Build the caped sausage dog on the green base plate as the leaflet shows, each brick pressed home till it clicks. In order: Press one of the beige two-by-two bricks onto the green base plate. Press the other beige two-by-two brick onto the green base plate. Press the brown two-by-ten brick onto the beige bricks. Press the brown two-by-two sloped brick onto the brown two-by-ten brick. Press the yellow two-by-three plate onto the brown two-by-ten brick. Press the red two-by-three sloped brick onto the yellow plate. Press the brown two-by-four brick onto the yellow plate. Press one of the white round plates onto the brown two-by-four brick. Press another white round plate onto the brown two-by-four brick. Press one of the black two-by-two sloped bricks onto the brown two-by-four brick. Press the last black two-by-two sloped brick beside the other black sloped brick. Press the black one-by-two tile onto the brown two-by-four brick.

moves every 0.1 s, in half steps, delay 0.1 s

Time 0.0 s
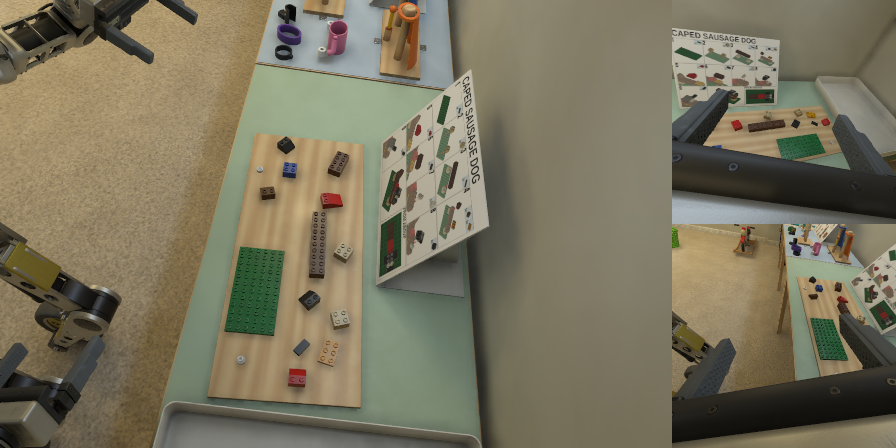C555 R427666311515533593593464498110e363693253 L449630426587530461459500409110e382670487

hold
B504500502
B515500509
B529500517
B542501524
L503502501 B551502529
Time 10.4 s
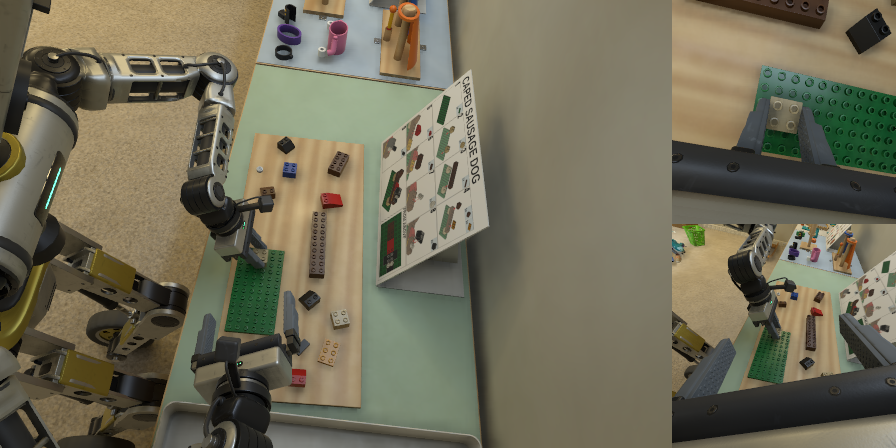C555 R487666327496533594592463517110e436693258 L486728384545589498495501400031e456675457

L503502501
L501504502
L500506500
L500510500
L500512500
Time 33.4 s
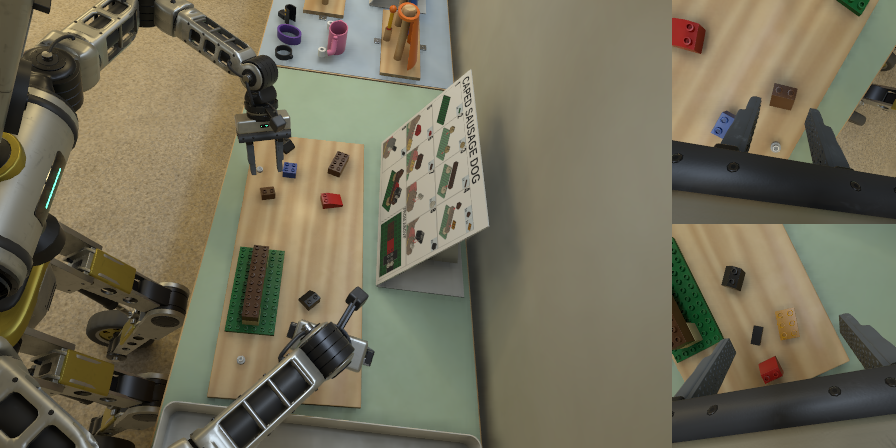C555 R521710333513590542596500470110e459660264 L485719434510592462403500475048e418656490

L498518501
hold
L500500500
hold
L501506497
L502520492500502500500
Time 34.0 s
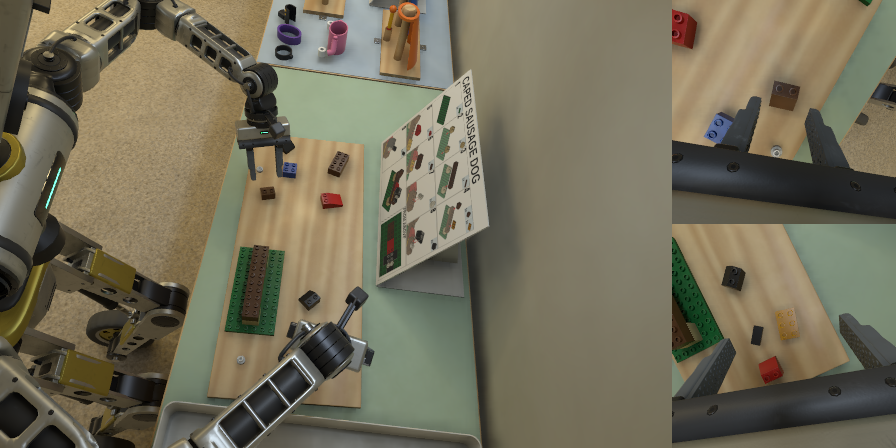C555 R521710333513590542596500470110e459660264 L485723434509592462403500476048e418658490

L502532487e516500496
L503534485e513506495
L504528486e513508495
L501524490
L503514494
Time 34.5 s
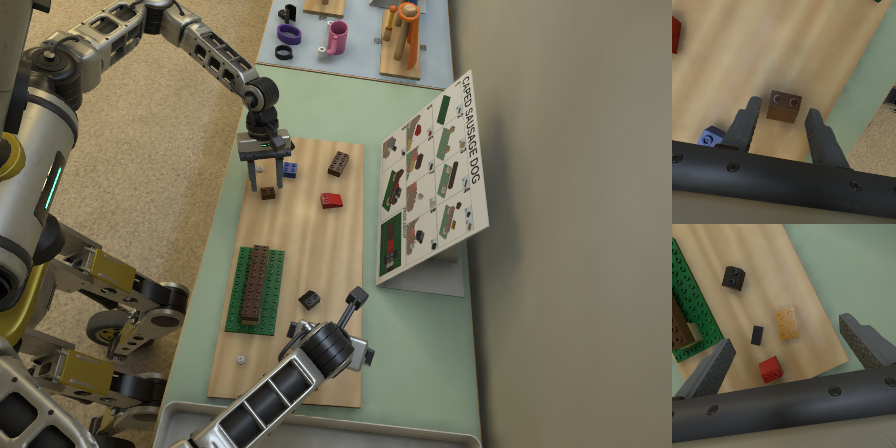C555 R521710333513590542596500470110e459660264 L485730431509592462403500476048e422659488

L501508497
hold
L500502500
L500500500500500500460
L500500500500500500460
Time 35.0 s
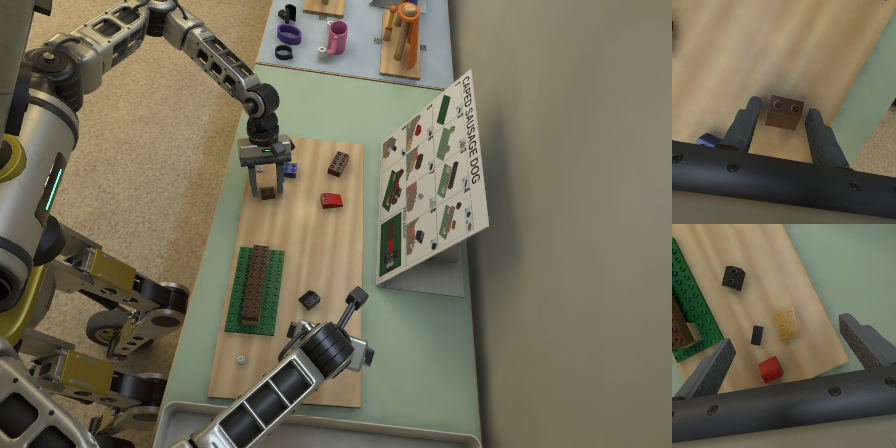C555 R521710333513590542596500470110e459660264 L485732430509592462403500476048e423660488

L500500500500500500467
hold
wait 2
L499474498500502500500
L499450489500504500500
L499442460500506500500
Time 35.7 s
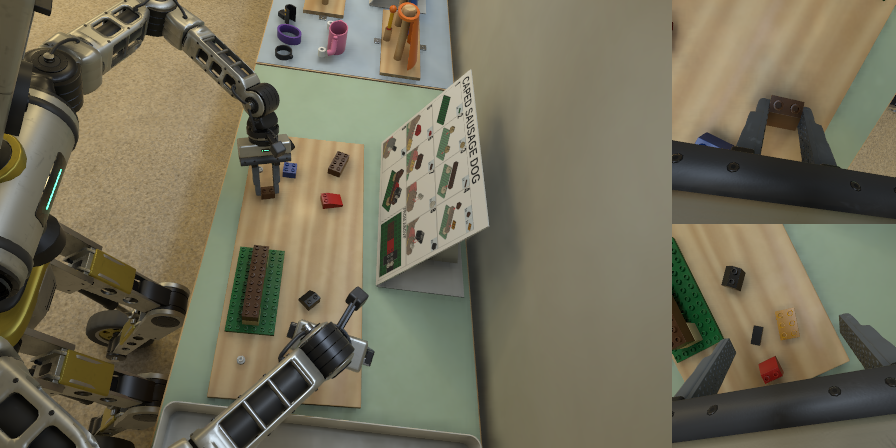C555 R521711333513590542596500470110e459660264 L485730430509592462403500477031e422659488

L499448428500510500500
L498466405500512500500
L498480396500510500500
L499486394500508500500
L498488392500510500500
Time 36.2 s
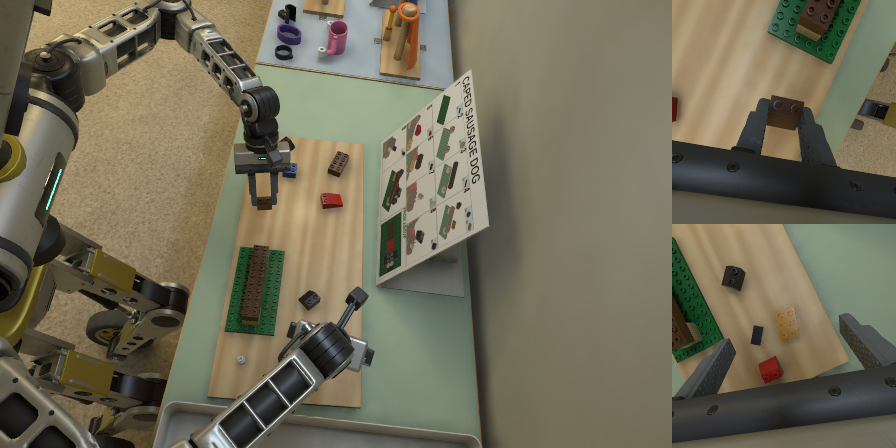C555 R521710333513590542596500470110e459660264 L485719410506592462401500485031e433658483

L498488392500510500500e572500445
L498488392499510498500e570498437
L498488392499510498500e568498429
L496488393498510501500e564498422
L497488394498510501500
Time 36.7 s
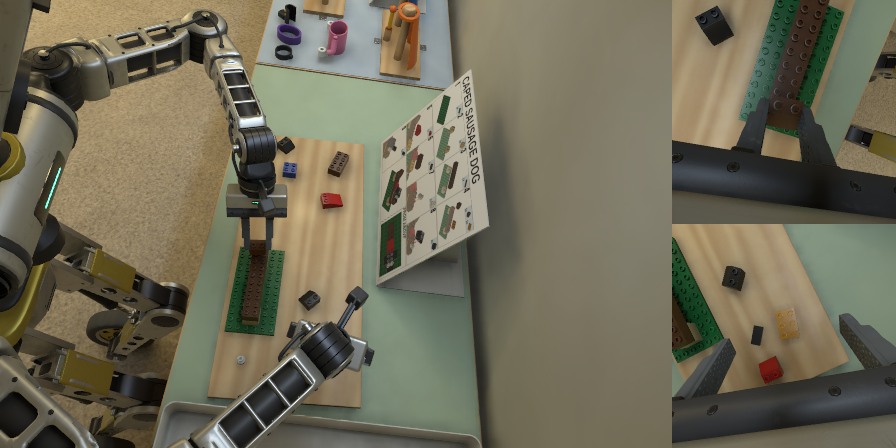C555 R521710333513590542596500470110e459660264 L484715380502592462400500495031e453659466

L498492396500510500500
L498506408500508500500
L498520426499508498500
L500528459499506498500
L500528488
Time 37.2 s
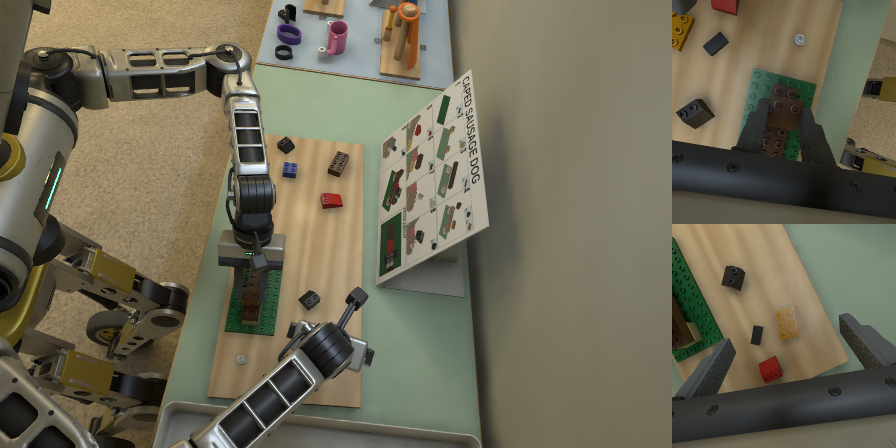C555 R521710333513590542596500470110e459660264 L484716353499592462400500504031e466660444

L500516500
hold
hold
L500504500
L500508500
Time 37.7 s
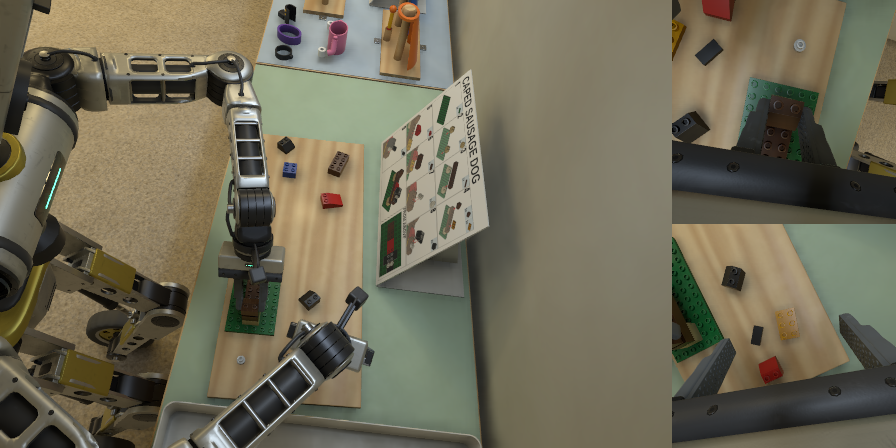C555 R521710333513590542596500470110e459660264 L484720352498592462400500505031e466662442

L500512500
L498514501
L499518503
L499524503
hold
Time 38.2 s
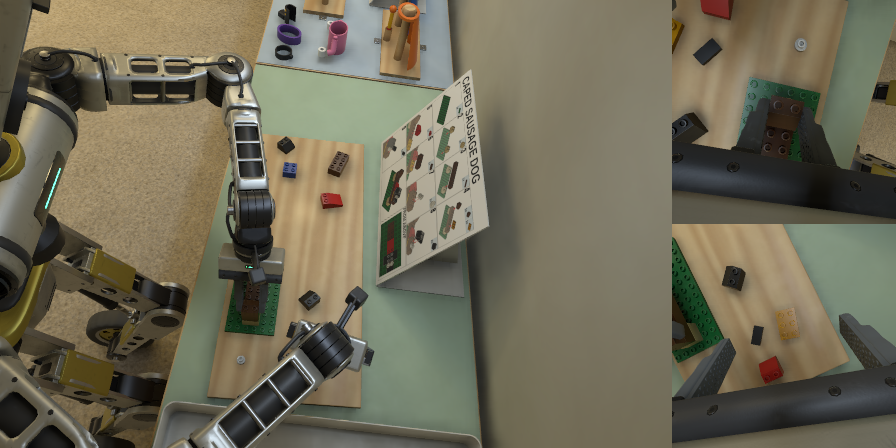C555 R521710333513590542596500470110e459660264 L484721352499592461400500505031e466663443

hold
L499510503
L499504503
L498502501
hold
hold
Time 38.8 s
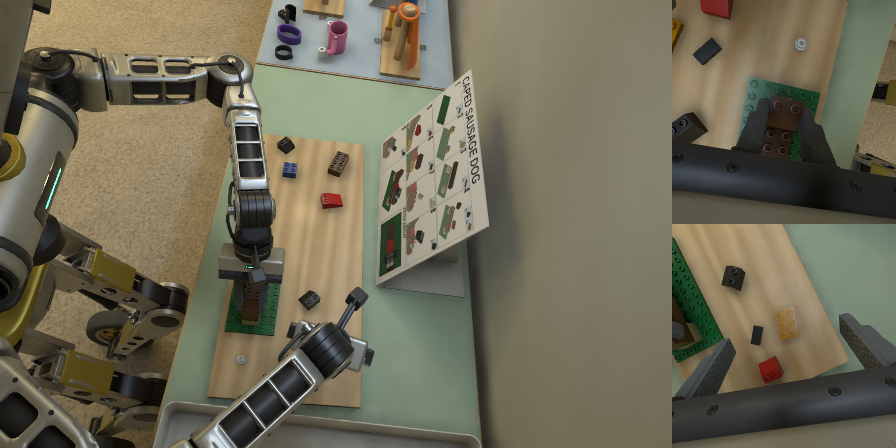C555 R521710333513590542596500470110e459660264 L484721352499592461400500505031e466663443

hold
L501502502500500500512
hold
hold
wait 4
R500526500500502500460 L503486505500494500500
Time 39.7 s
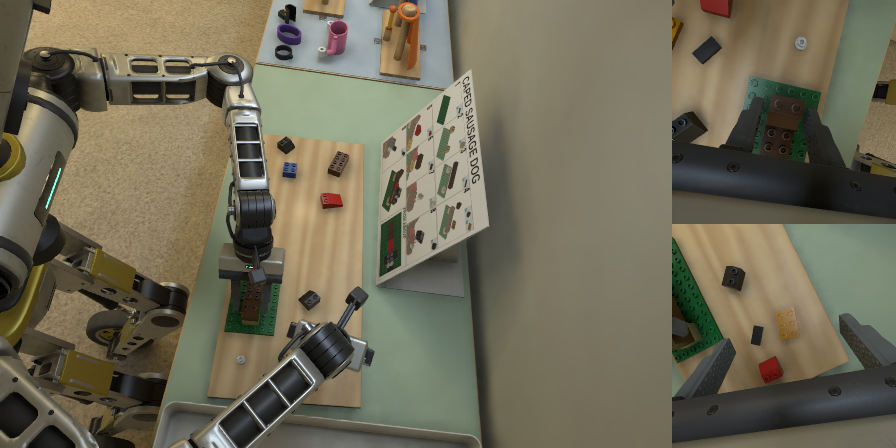C555 R521710333513590542596500470110e459660264 L484721352498592461400500505043e466664443

R500550500500502500460 L508474514500486500500
R497558499500500500460 L515476528500476500500
R497552499500500500500 L522484540498468501505
R500532500500500500460 L527490549498464501500
R500510500500500500471 L530494554500464500500
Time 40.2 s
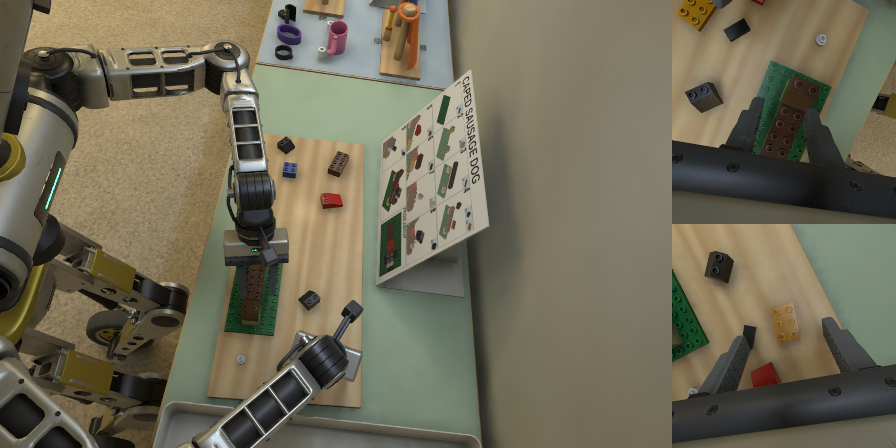C555 R521723333513590542595500470068e459665264 L488716359506592461401500484043e464661448

L530496554500464500500
L528496551499464498500
L527496549499464498500
L525496550500464500500e480490534
L526498552500464500500e481490528
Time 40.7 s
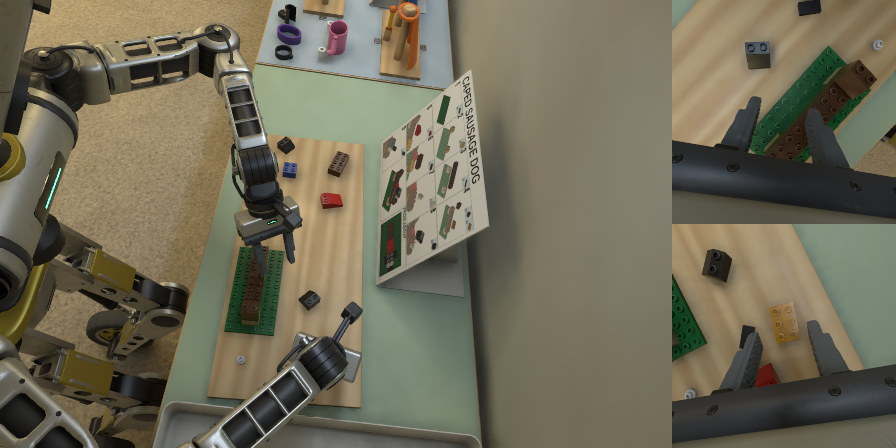C555 R521723333513590542595500470048e459666264 L495715374520591465413500451048e459659459

L526498552500464500500e482494526
L526496552500464500500e483496523
L526496552499464498500e481496524
L526496552499464498500
L526496552499464498500
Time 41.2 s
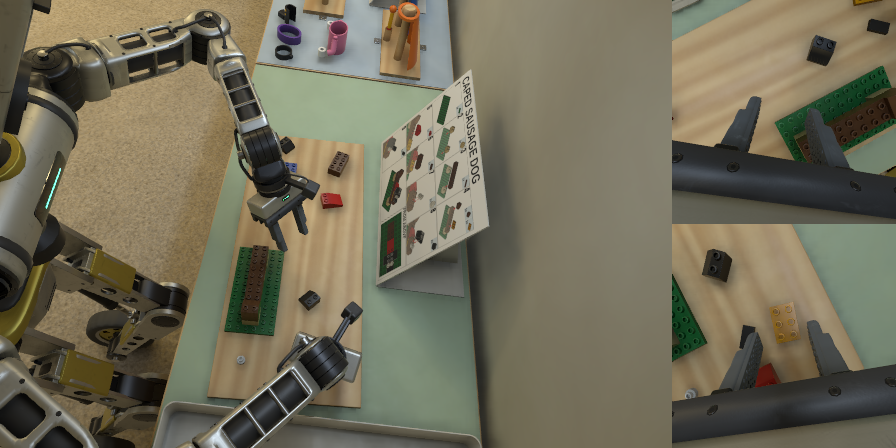C555 R521723333513590542595500470048e459666264 L503714388532591473435500424048e453658466

L526496552499464498500
L524498553500464500500
L526496552500464500500
L526496552499464498500
L524496553501464497500
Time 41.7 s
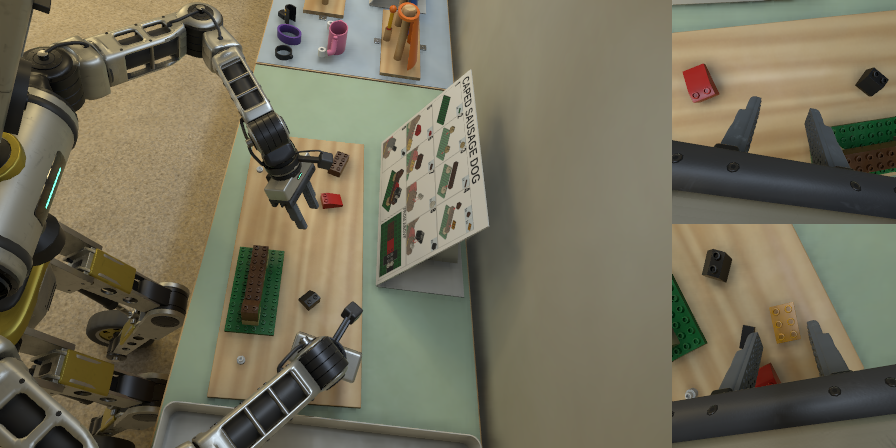C555 R521723333513590542595500470048e459666264 L510713403540591485465500406048e449657471

L524498553502464499500
L524496553500464500500
L523496554499464498500
L522496552501464497500e496494505
L520498546502468499500e502492499
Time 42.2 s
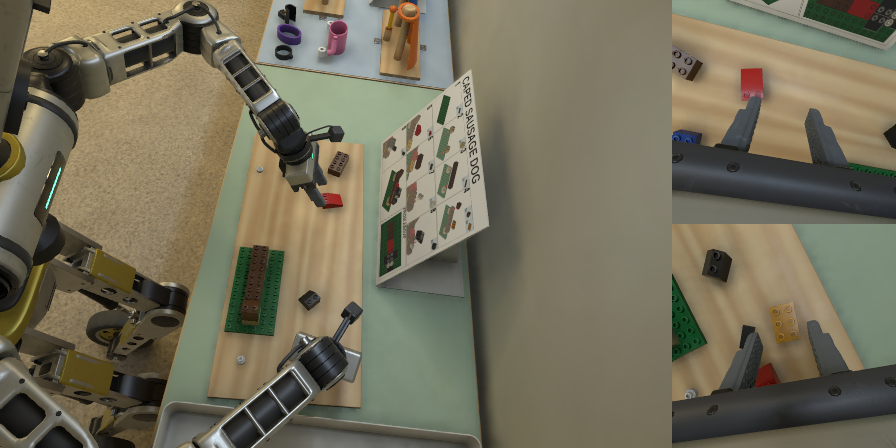C555 R521723333513590542595500470048e459666264 L516712417544590499499500400048e447657473

L516498534500476500500
L511498524500484500500
L505498518500488500500
L506498515500490500500
hold
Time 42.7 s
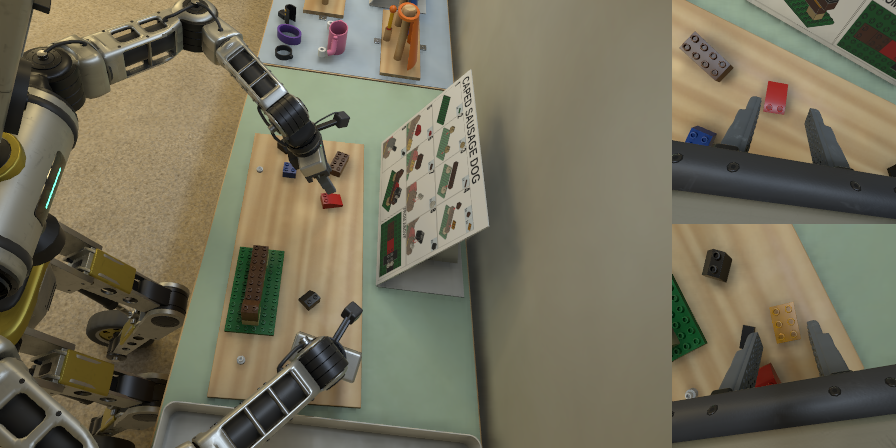C555 R521723333513590542595500470048e459666264 L520711425543590508518500402048e447656473

hold
L500500500
hold
R501502502
R502514508
R505528513
R506534515
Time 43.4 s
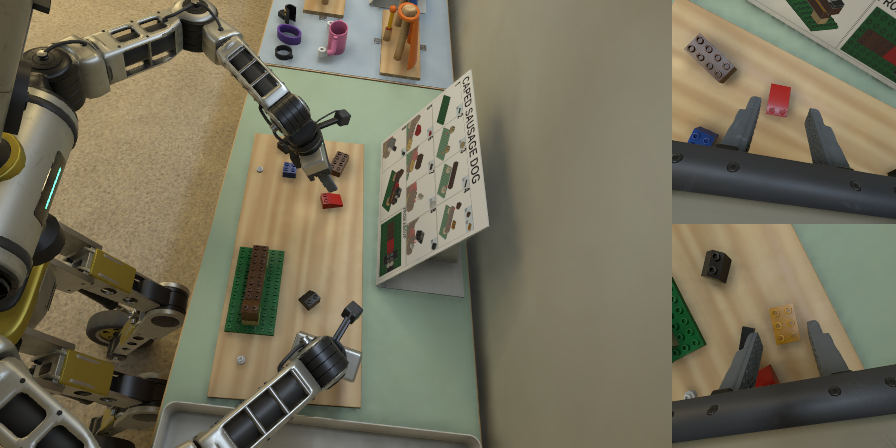C555 R521724334513590542595500470048e459666265 L520711426543590508519500402048e447656473

R504532516
R504526511
R502518508
R502510504
R501504502
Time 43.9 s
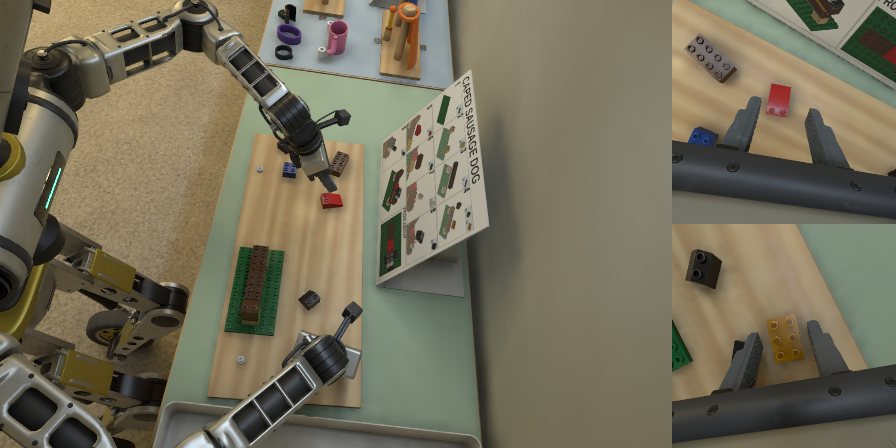C555 R522732338513590542595500470048e461670269 L520711426543590508519500402048e447656473

hold
R500500500500500500460
R500500500500500500460
R500500500500500500460
R500500500500500500490
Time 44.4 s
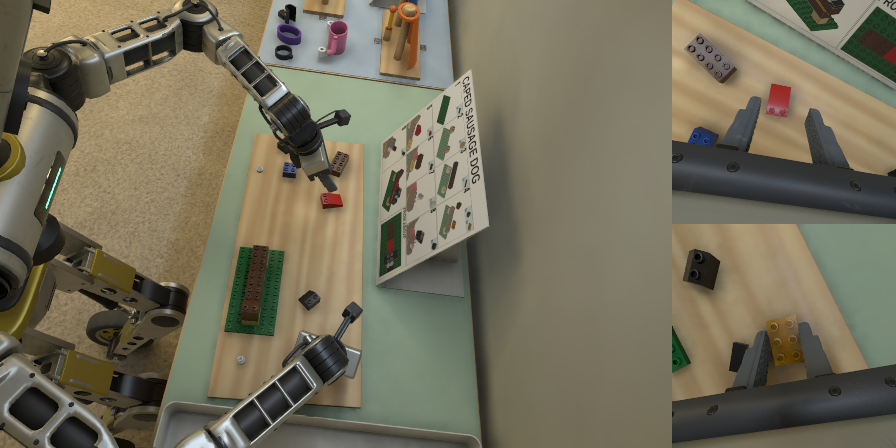C555 R522732338513590542595500470031e461670269 L520711426543590508519500402048e447656473

R500500500500500500490
R500500500500500500490
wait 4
R489480513500496500500
R475462530500494500500
R460458552500492500500
R443466570500490500500e514478513
R435470581500488500500e515484519
